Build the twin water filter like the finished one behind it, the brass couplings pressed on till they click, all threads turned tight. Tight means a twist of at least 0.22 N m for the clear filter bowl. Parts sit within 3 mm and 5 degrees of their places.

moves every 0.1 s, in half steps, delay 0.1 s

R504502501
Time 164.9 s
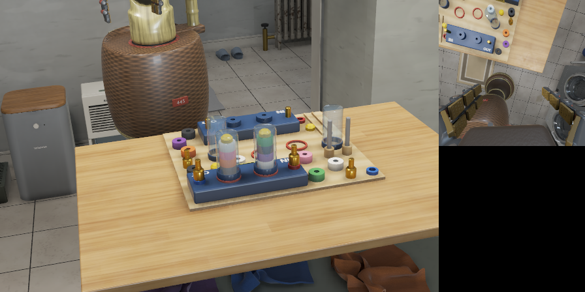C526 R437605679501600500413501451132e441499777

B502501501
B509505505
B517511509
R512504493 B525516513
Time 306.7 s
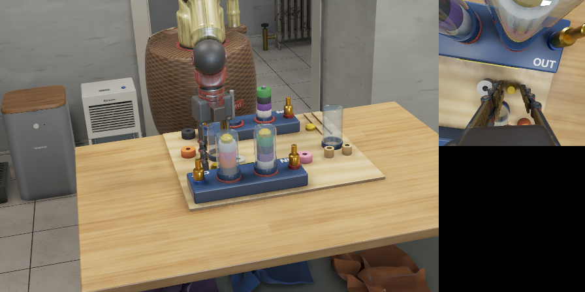C526 R489684611500600500409500460040e489545692

hold
hold
R504502499500500500484
hold
hold
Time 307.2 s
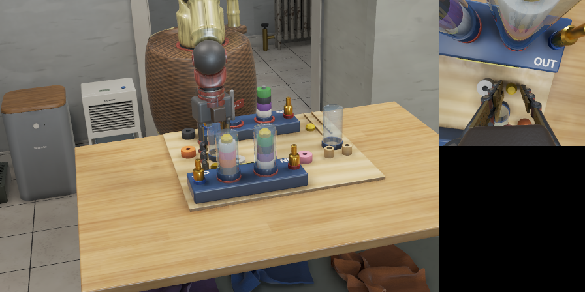C526 R490684611500600500409500460040e489545691

hold
R502502500
hold
hold
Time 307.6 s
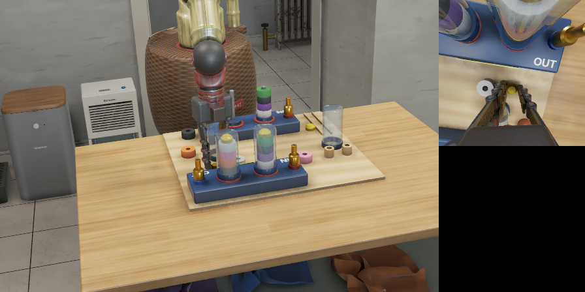C526 R489684611500600500409500460027e489545691

hold
R504502499500500500496
hold
hold
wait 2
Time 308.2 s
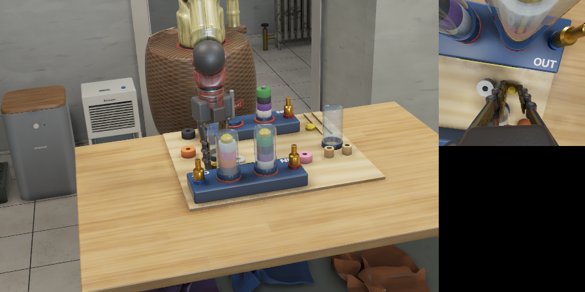C526 R489684611500600500409500460026e489545691

hold
R504464501
R505426503
R507396504500502502500
R508396508
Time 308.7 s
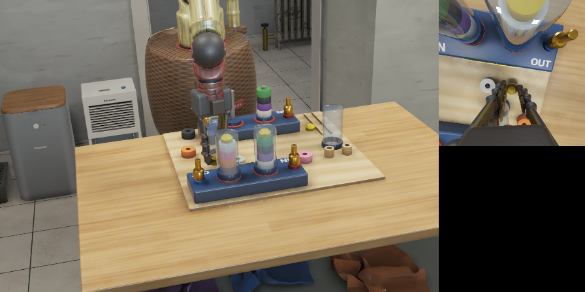C526 R490676611500600499409500459026e489540695

R510408509502502500500
R514430512
R519454517502502500500
R528470527502504500500
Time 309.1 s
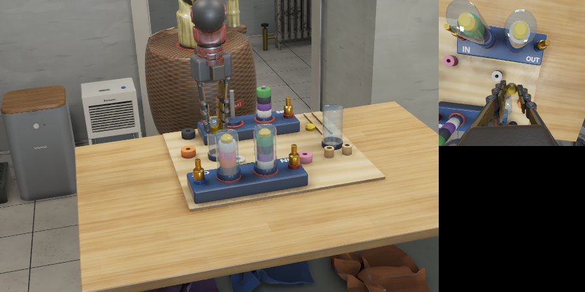C526 R491657613500600499408500461026e489530703

R542482547
R556486567
R567488582502502500500
R570488585
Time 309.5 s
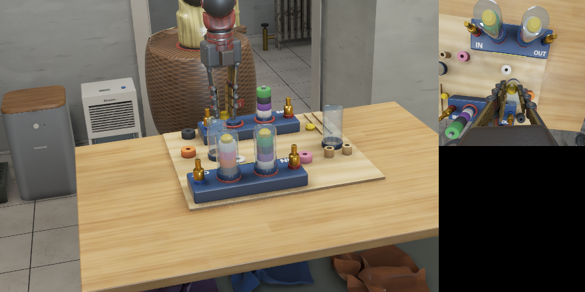C526 R498651623500600500407500462026e492523711

R570490585502502500500
R571492583
R571490583502502499500
R569492582502502499500
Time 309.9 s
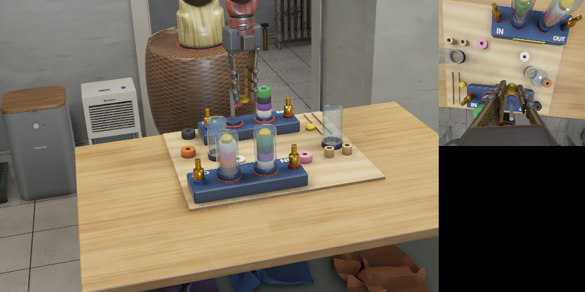C526 R512648641499600499407499464026e497516724

R562492575
R553496562502502500500
R539500542
R525504525502502499500
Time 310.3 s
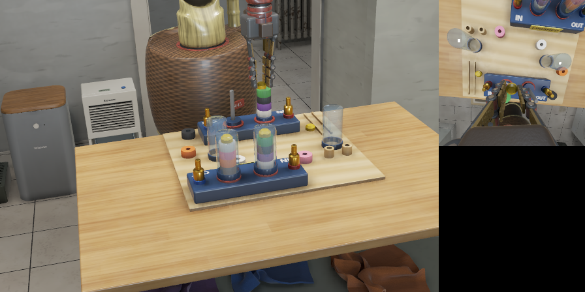C526 R523646657499600499406499465026e500511735

R514504510
hold
R504502501
hold
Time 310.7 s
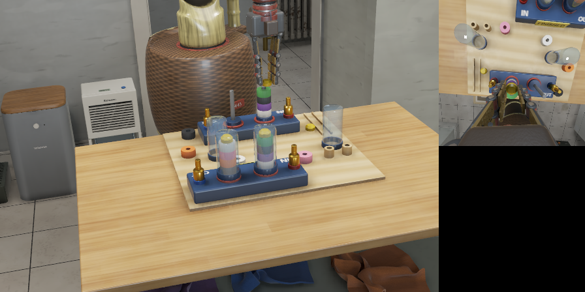C526 R526646661500600500406500466026e500511737

hold
hold
hold
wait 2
R499506514
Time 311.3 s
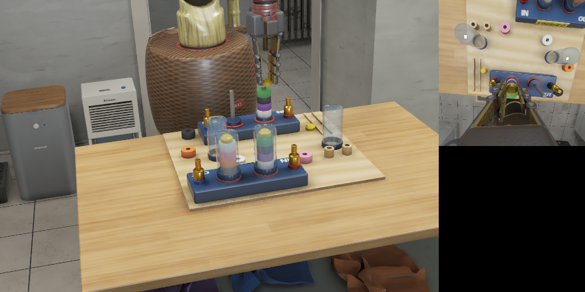C526 R526646661500600500406500466026e500511737

R495512528
R495516528
R500516516
R502516507
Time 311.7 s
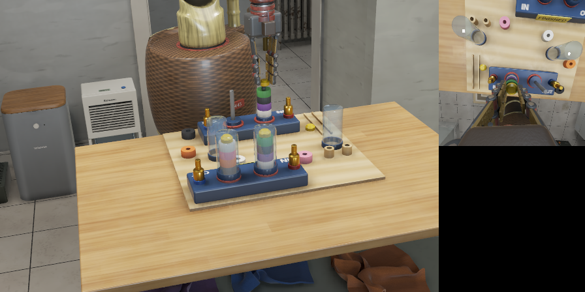C526 R525647665500600500406500466026e500510739

R504516501
R504518499
R504518501
R504512501
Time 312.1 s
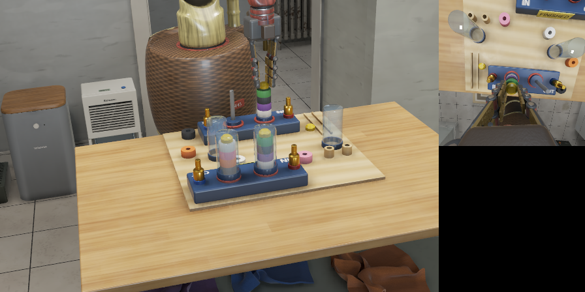C526 R525650666500600500406500466026e500511738

hold
hold
R502508500502500500510
R502508500500500500508
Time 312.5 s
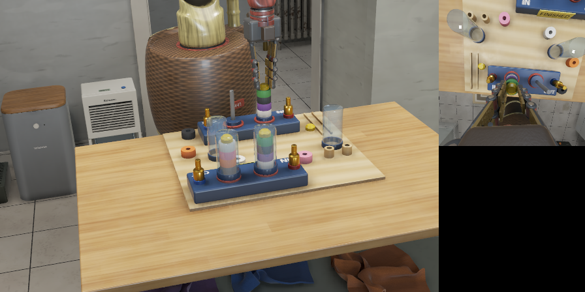C526 R525651666500600500406500466026e500511738

hold
R504508501
R504508501501500502500
R504506499
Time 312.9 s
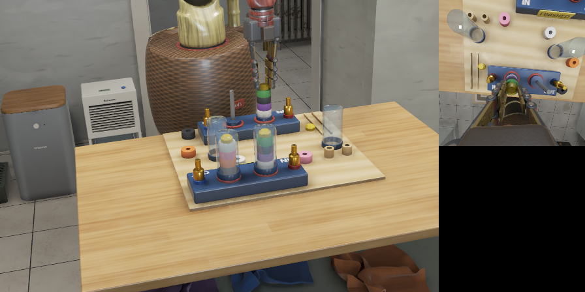C526 R524651666500600500406500466028e500511738

hold
hold
hold
hold
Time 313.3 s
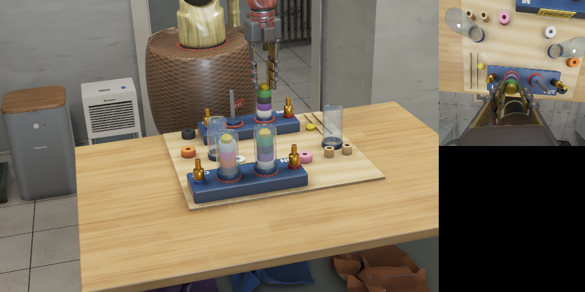C526 R525652666500600500406500466034e500511738

R498478500500496500518
R490454500500490500500
R472456497500480500500
R451478498502470500500
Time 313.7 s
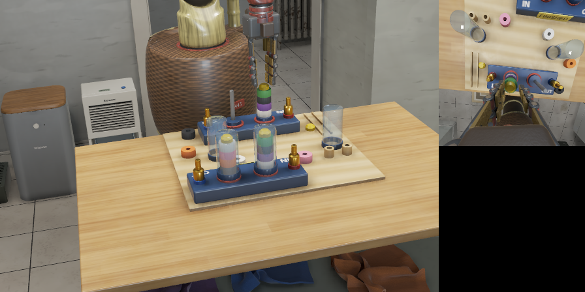C526 R523647666500600500407500463034e499509741

R441496496501464502500
R439502496500464502500
R439506498500464502500
R436506499500464502500
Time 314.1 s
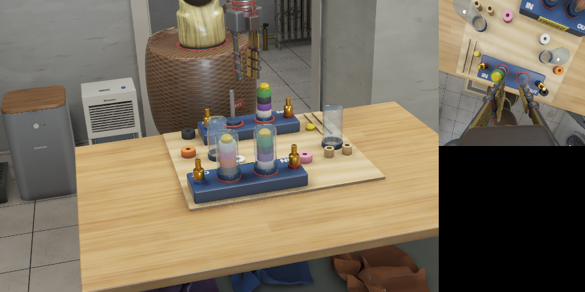C526 R511644665500600500419500442035e494508743

R436508499501464502500
R439508498501464502500
R439510496500464502500
R439514496500464502500
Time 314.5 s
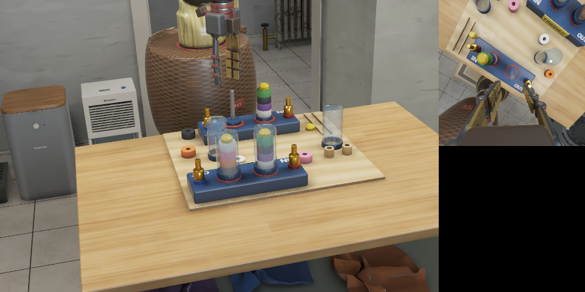C526 R497644665500600500437501423052e489507744

R443522499500464502500
R447532498501462502500
R449540498501462502500
R453544497500464502500
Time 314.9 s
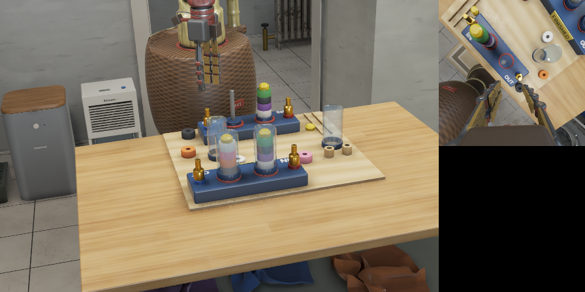C526 R484648664501600500460500408052e485508742

R457548498500464502500
R461550499500464502500
R469558499500464502500
R480562497500464502500
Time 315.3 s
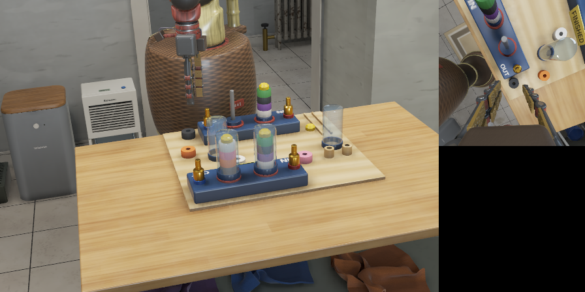C526 R474658663501600501485501401052e482512735

R488564499500464502500
R494562499500468502500
R500550500500480502500
R502536500
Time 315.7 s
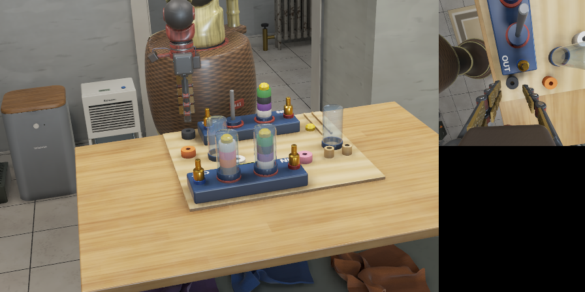C526 R470671663500600501511501401052e480517727

R502518500
hold
hold
hold
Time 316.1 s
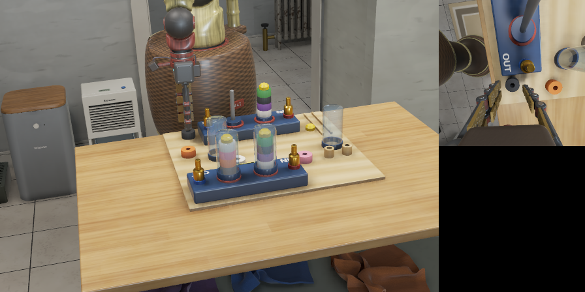C526 R469675663500600500514500401052e479520724

hold
hold
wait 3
R507522498
R507540496
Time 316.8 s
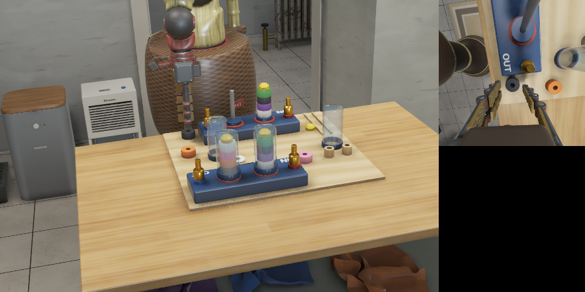C526 R469675663500600500514500401052e479520724

R507544498
R505532497
R504518501
hold
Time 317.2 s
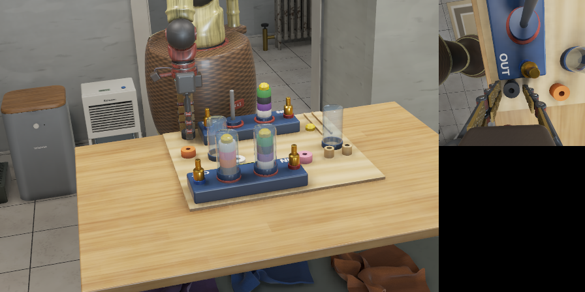C526 R470683662500600501514501401052e479524719

hold
hold
R505502497500500500484
hold
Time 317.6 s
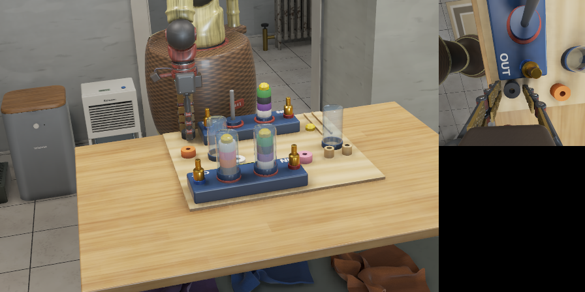C526 R470683663500600500514500401052e479524718

hold
hold
hold
hold
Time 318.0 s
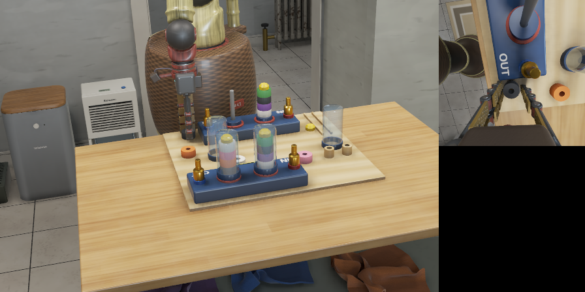C526 R470683662500600500514500401039e479524718

hold
hold
R504474501500500500497
R508444500500502500500
R517422498500512502500
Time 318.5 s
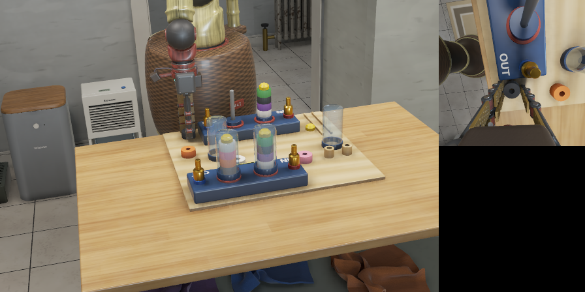C526 R470682663500600500514500401038e479523720

R528422503502522500500
R537424499500530500500
R544430498500536500500
R550434498502538500500
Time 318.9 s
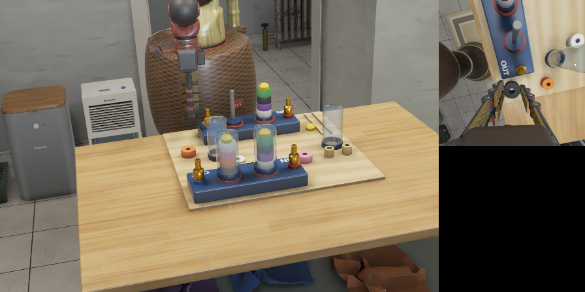C526 R474665663500600499500499400038e482514731

R554436499502536500500
R554442497500534500500
R550452498500532498500
R537466499502520499500
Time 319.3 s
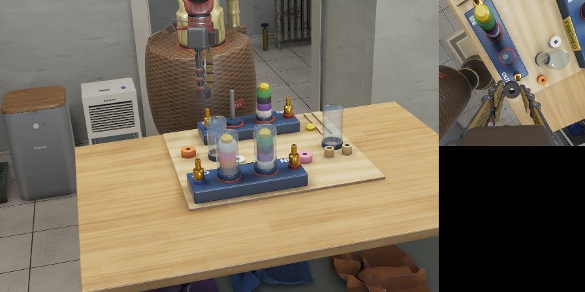C526 R484651663499600499474499403038e486509740

R527478498
hold
hold
R504502501500500500500
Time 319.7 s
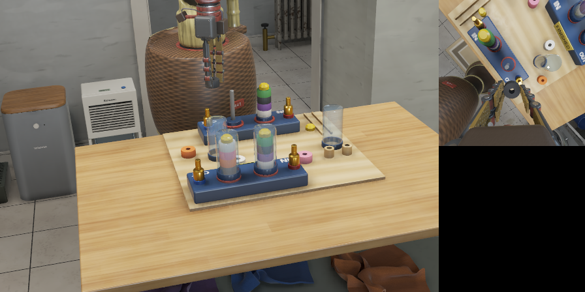C526 R489645663500600500466500406038e487507743

hold
hold
hold
hold
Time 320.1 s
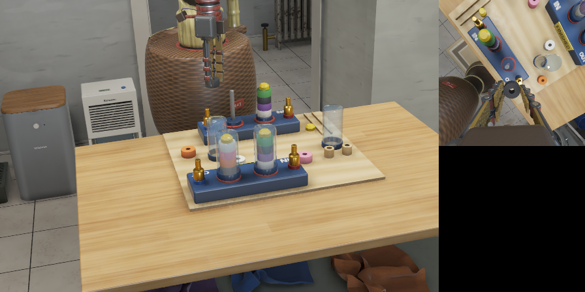C526 R489645663500600500466500406038e487507743

hold
R524504495
R543506492
R556508489
R556510489
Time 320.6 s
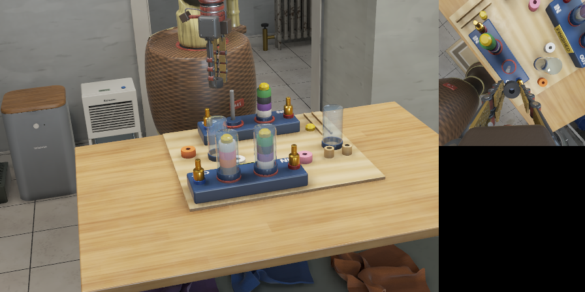C526 R493645662500600500466500406038e488508742

R546512490
R532516495
R517516498
R508514500
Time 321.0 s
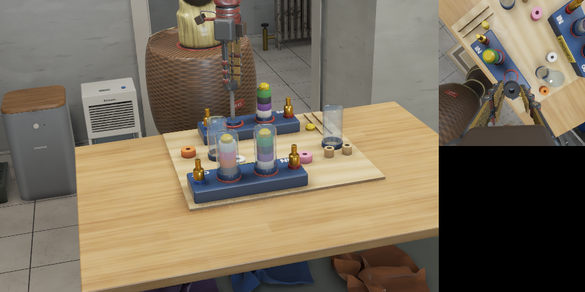C526 R502647661499600500466500406038e492509739

R504512499
R504512501
R504508499
hold
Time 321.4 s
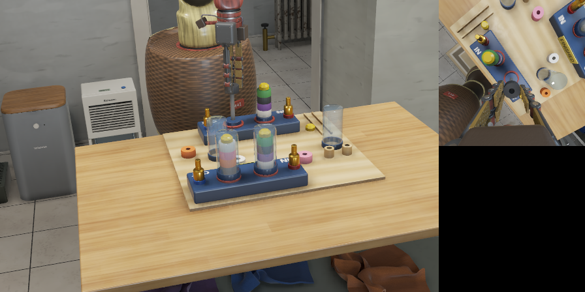C526 R503650661500600500466500406038e492510737

hold
hold
R504524501
R504546501
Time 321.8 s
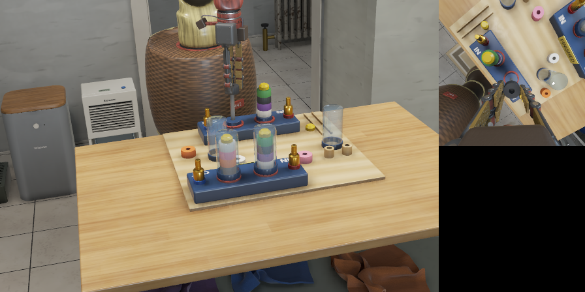C526 R503650660500600500466500406038e492510737

R504564501
R505566497
R504566499
R504558501
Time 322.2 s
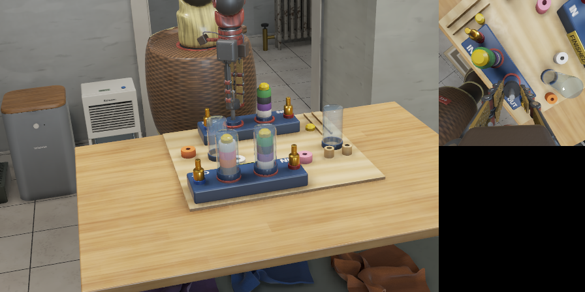C526 R503663661500600501466500406038e494515730

R504544501
R504530501
R504516499
hold
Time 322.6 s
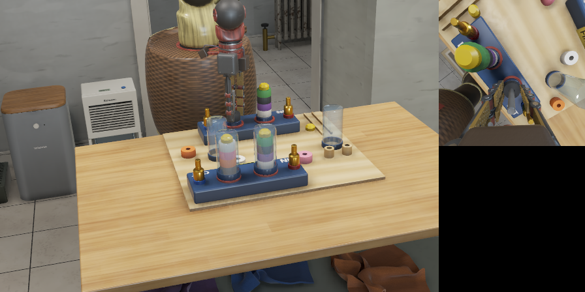C526 R502670661500600500465500406038e495519725

hold
R504506499500500500508
hold
hold
hold
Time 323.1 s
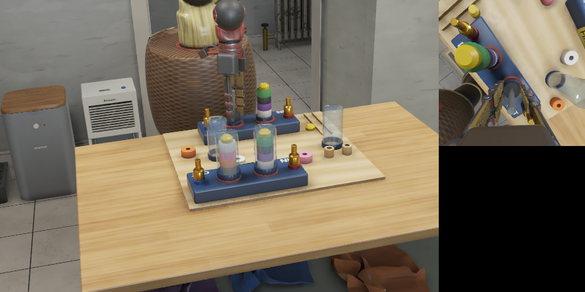C526 R502670661500600500465500406038e495519725

hold
hold
hold
hold
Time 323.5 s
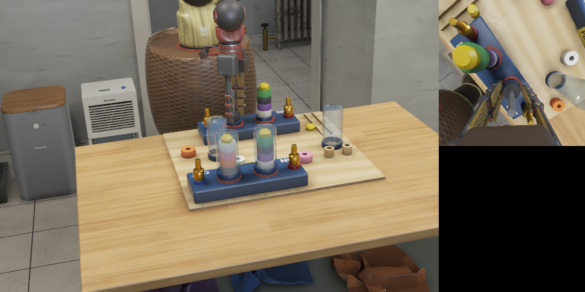C526 R503671661500600500465500406046e495519725

hold
hold
R502464499500502500506
R502424499500506500500
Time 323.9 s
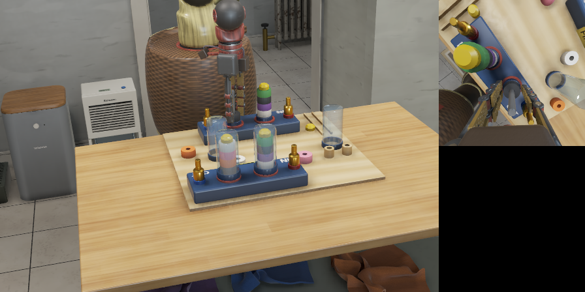C526 R503671661500600500465500406046e495519725

R499394496500512500500
R492396492502518500500
R472414473502520500500
R454442454501520502500
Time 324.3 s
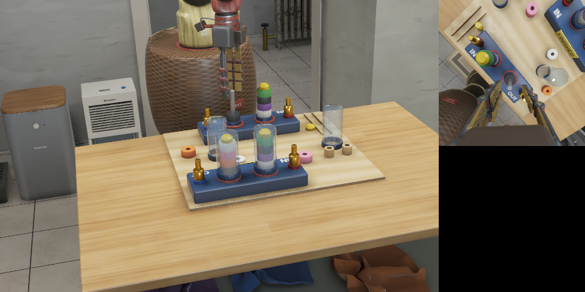C526 R501649659500600499457500410052e492511736

R438492442501520502500
R433536438500520500500
R434566443500520500500
R437576446500520502500
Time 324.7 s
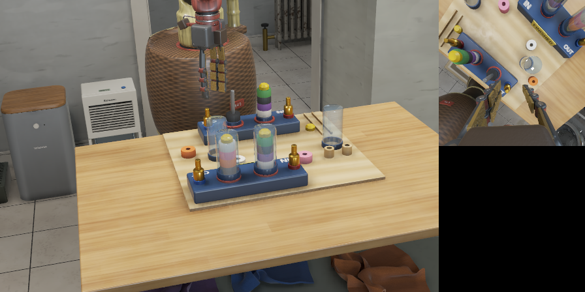C526 R487649647501600500444501417052e487512731

R442584451500520502500
R447586456498520501500
R457580463498520501500
R468568472498518501500
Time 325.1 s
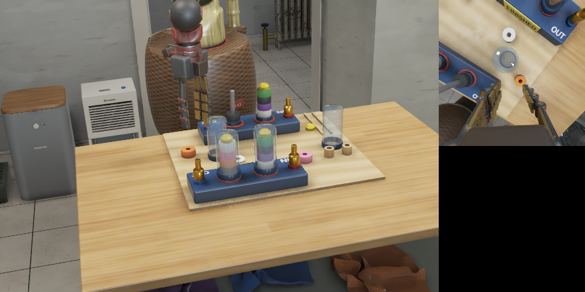C526 R475666637500600501433501426052e482522715

R480552481498512501500
R490538489
R499520496
hold
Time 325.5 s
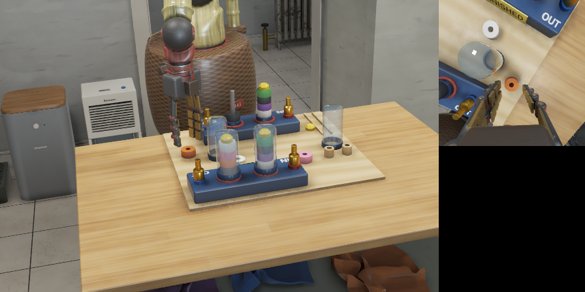C526 R471675633500600500428500431052e480529707

R504502499
hold
hold
hold
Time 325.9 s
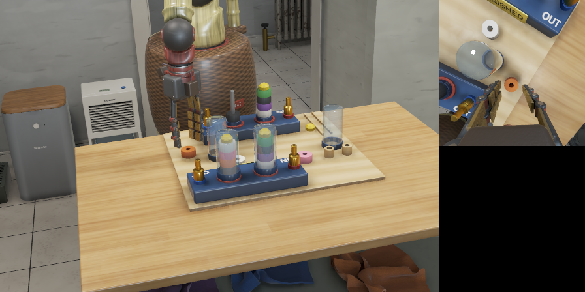C526 R471675633500600500428500431052e480529707

hold
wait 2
R506522499
R506542499
R506546499
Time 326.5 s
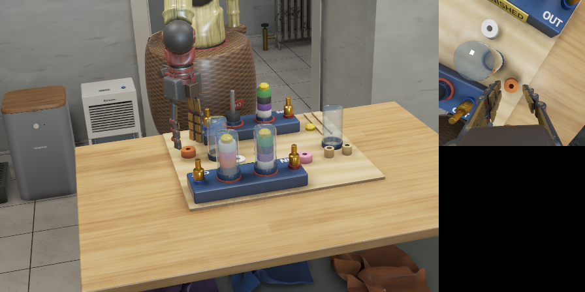C526 R471678633500600500428500431052e480530706

R505532497
R504516499
hold
hold
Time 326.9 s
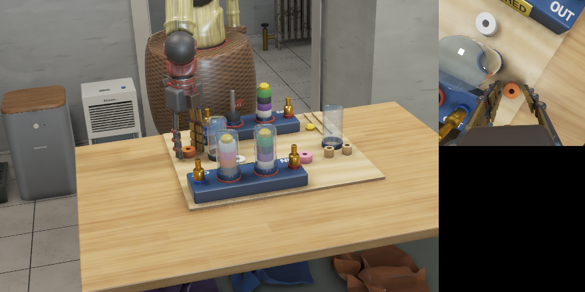C526 R471683633500600500428500431052e480534703

hold
R502504499502500500484
hold
hold
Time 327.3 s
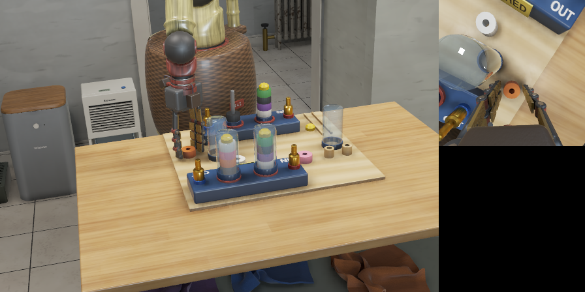C526 R471683633500600500428500431052e480534703

R504500501
hold
hold
hold
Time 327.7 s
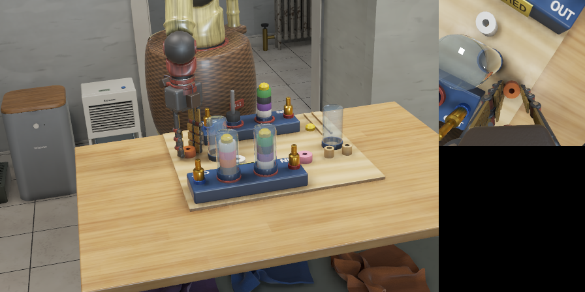C526 R471683633500600500428500431038e480534703

hold
R504472499500506500497
R504440501500510500500
R506410501500516502500
R511400507500520502500
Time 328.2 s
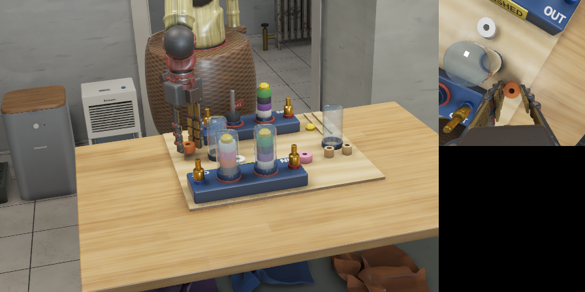C526 R471677633500600500425500433038e480531706

R524398510500520500500
R540408520502520500500
R564434534502522500500
R583456547502522500500
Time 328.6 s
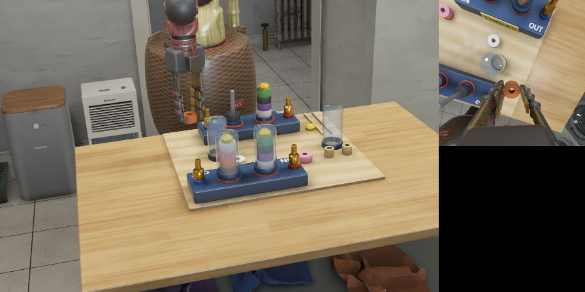C526 R475656636500600499417500445038e482519718

R592472553502520500500
R592476553500520500500
R581482548500520498500
R567486539502518499500
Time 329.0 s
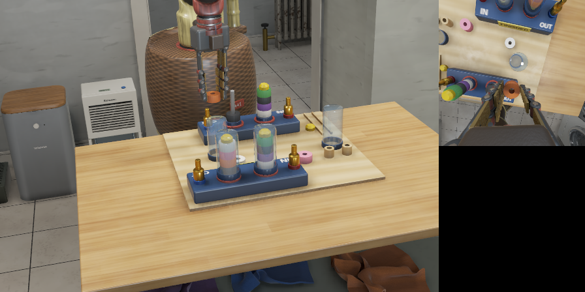C526 R492648646499600499409499458038e489513729

R547492526502512499500
R533496516
R519500509
hold
